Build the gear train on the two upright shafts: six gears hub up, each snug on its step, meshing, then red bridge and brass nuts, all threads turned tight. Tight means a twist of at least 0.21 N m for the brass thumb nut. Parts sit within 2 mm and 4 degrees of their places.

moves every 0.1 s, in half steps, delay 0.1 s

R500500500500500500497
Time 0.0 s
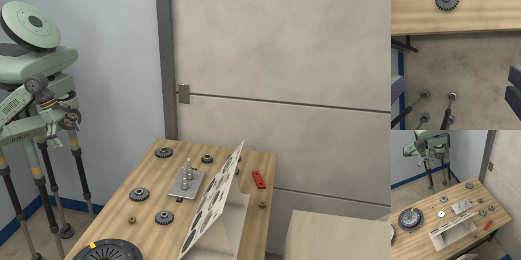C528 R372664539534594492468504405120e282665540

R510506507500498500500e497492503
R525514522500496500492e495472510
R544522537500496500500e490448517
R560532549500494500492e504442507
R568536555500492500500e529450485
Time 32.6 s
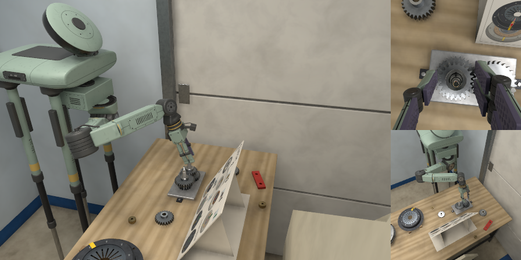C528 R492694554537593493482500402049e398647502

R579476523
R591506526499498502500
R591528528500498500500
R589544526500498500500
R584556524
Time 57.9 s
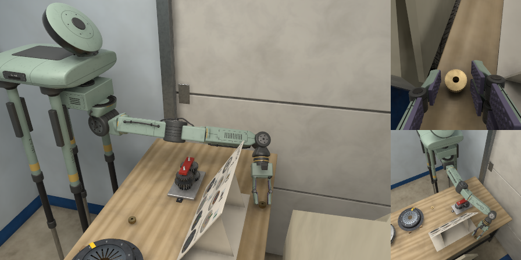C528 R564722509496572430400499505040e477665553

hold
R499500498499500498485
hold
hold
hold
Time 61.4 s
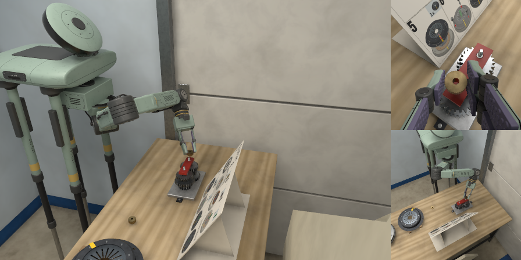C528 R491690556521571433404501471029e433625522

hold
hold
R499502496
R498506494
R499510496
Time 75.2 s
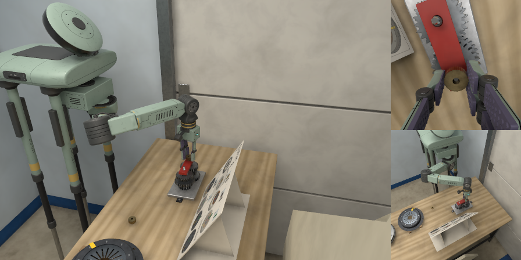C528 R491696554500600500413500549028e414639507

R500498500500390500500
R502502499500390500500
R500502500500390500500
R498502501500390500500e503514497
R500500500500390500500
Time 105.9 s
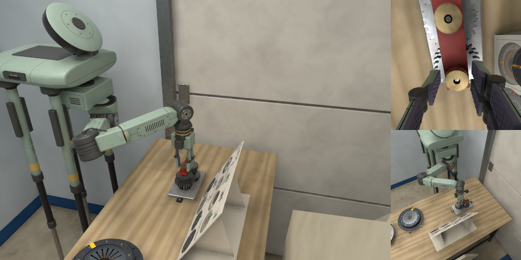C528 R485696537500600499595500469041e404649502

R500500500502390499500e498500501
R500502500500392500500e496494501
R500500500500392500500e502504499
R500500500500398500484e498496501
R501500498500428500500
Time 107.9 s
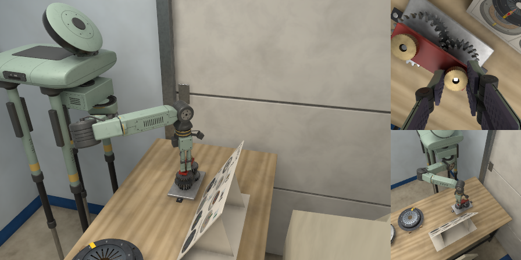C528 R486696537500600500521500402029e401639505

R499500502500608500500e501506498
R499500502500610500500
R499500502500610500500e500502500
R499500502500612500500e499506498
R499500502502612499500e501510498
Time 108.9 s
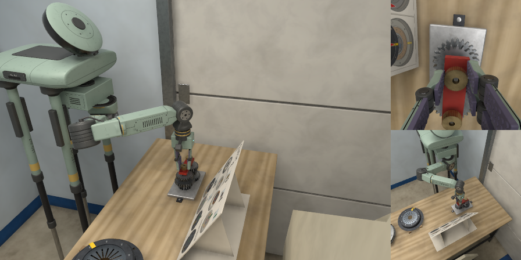C528 R485696537500600500405500530029e401639505

R501500502500568500500
R501500502500528500500
hold
hold
R501500502500454500511
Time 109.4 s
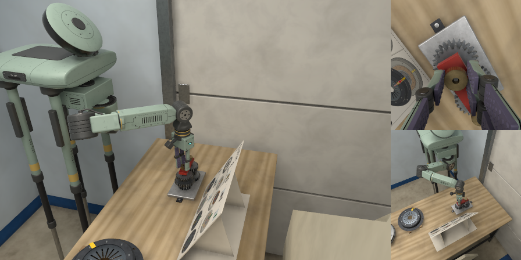C528 R485696537500600500433500574029e400633507

R501500502502408499500e507544481
R501500502502392499500
R502500499500390500500
R502500499500390500500
R500500500500392500500
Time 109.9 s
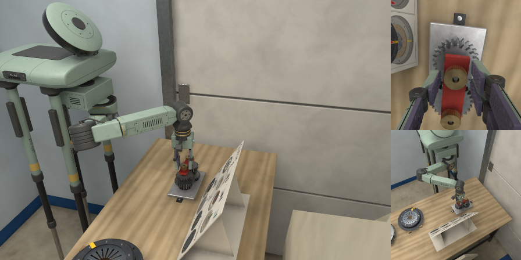C528 R485696537500600501400500508040e401642504

R500500500500392500500e512540490
R501500502500390500500
R500500500500388500500e504506499
R500500500500390500500
R498500501500392500500e498494501
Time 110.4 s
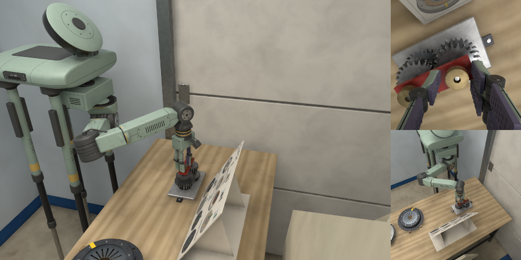C528 R486696537499600501443500418040e404650502

R500502500500392500500e499490502
R500500500500390500500
R500500500502390499500e498498501
R500500500502390499500
R498498501500392500500e498494501
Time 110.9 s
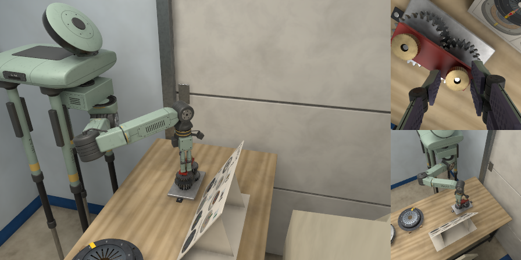C528 R485696537499600500531500405040e404649502

R500500500500390500500e499490502
R499500498500390500500
R500502500500390500500e498498501
R500500500500390500500
R498498501500392500500e499506498
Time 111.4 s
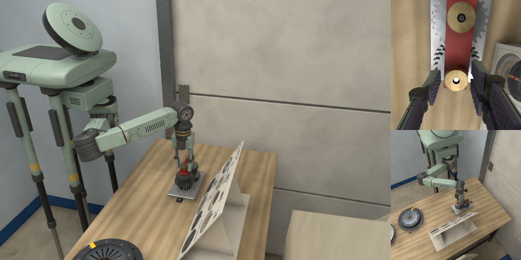C528 R485696537499600500599501488040e404649502

R500500500500392500500e496494501
R499500498500390500500
R500500500500390500500e498498501
R502500499500390500500e496492501
R500500500500394500500
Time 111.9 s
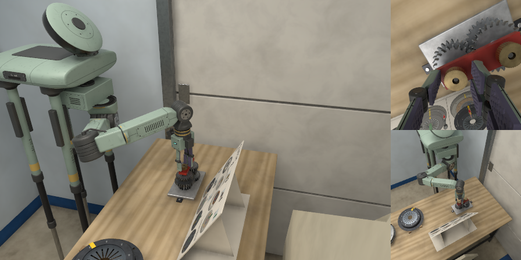C528 R485696537500600499560500580040e403650502

R500500500500392500500
R502500499500396500477
R500500500500430500500
R500500500500476500500
R500502500500536500500
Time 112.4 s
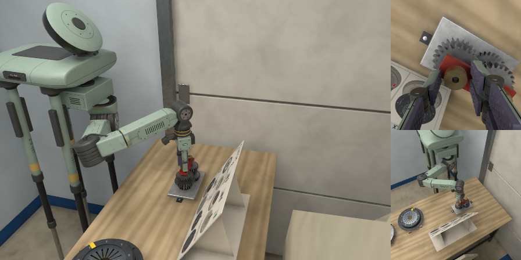C528 R485696537501600500474500597035e404655501

R501502502500584500500
R500502500500604500500e490462507
R498502501500608500500
R498502501501610502500
R501500502501610502500
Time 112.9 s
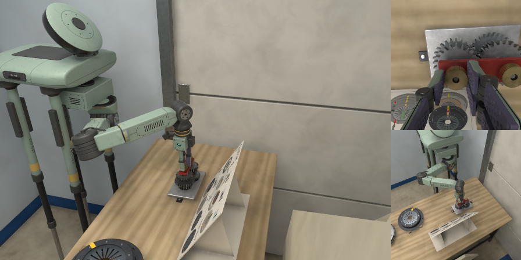C528 R485696537501600499533500594029e403648502

R501500502500608500500
R499500502500610500500
R499500502500610500500e498478507
R499502502500610500500e499492502
R501502502500608500500e501492504
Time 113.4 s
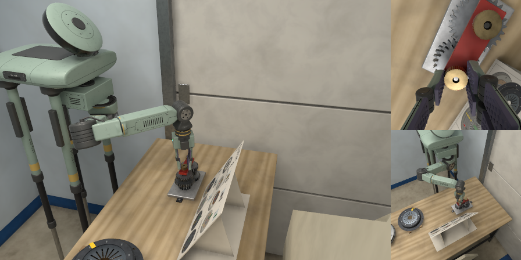C528 R485696537500600499600500508028e401640505

R501502502500610500500e502502499
R501502502500608500500e502502499
R501502502500608500500e503508497
R501502502500608500500
R501502502500610500500e502504499
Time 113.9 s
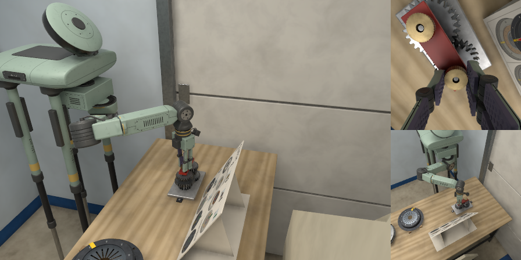C528 R485696537499600500566500425028e402640505

R501502502500610500500e500504500
R501500502500608500500e500502500
R501500502500610500500e500500500
R501500502500610500500e501506498
R501502502500610500500e499504498
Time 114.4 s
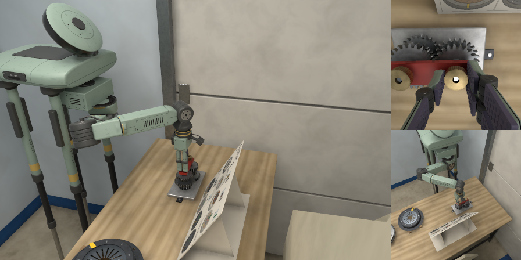C528 R485696537500600501460500408028e401639505

R501502502500610500500e499494502
R501502502500608500500e500502500
R501502502500608500500e499504498
R501502502500610500500e501506498
R501502502500610500500
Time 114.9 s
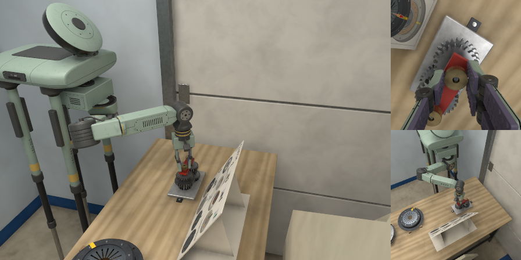C528 R485696537500600500401500487028e401639505

R501502502500610500500e495474510
R500502500500604500500e498496501
R498500501500572500500e501512496
R501500502502532499500
R501500502500514500500
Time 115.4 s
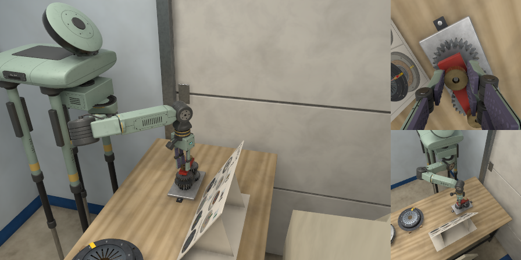C528 R485696537501600500429501570029e400638505

R500500500500506500500
hold
hold
R500500500500500500514
hold
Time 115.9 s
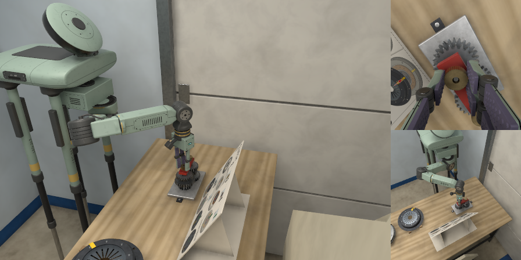C528 R485696537501600500433501574028e400638505

hold
hold
hold
hold
R500486500500492500500
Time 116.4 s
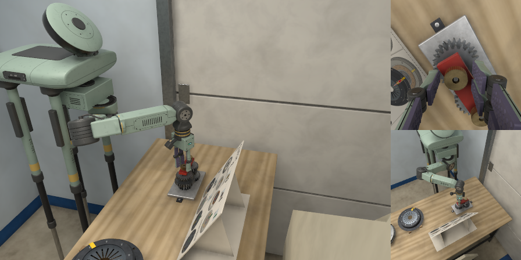C528 R485696537501600500433501574042e400638505

R500462500500476500500
R497442503496458501500
R490432507488440501503
R482434509480430502507
R478446511475428499500e490482507
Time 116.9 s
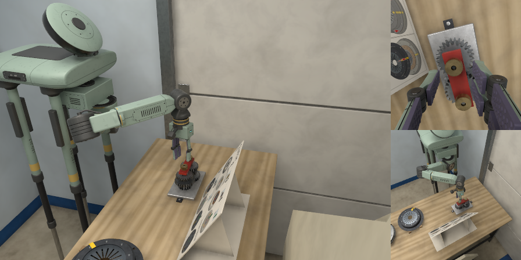C528 R484683538501600494411504545045e400634507

R476454511471428494505e478492502
R475460514469430488500e464502498
R473460514472432483505e453514495
R475460515475432480500e445532489
R479464514479438479504
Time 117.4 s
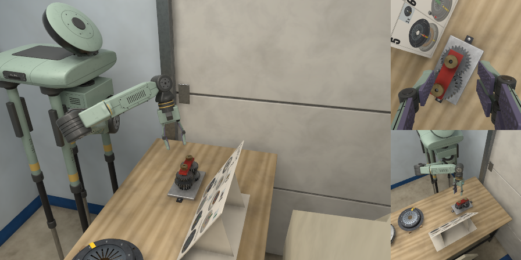C528 R477672541520595475403516483056e392633507

R482470511484448482500
R488480508490464488500
R495492504496484495500
hold
hold
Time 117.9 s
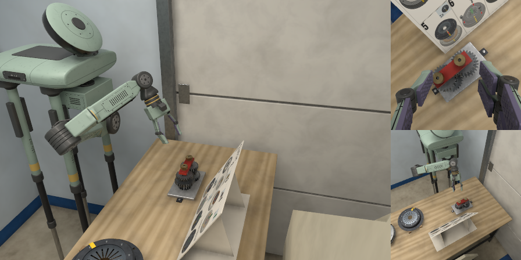C528 R473665544544587476421524443060e381643504

R500500500
hold
hold
hold
hold
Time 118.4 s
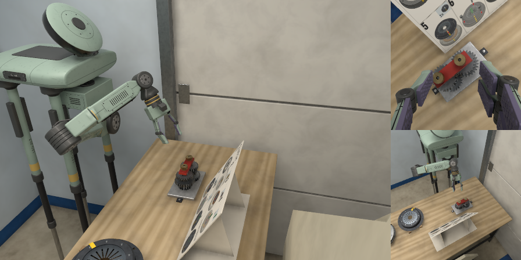C528 R473665544544587476421524444060e382643504

hold
hold
hold
hold
hold
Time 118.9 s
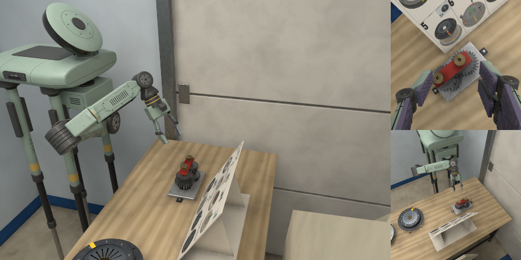C528 R473665544544587476421524444060e382643504

done
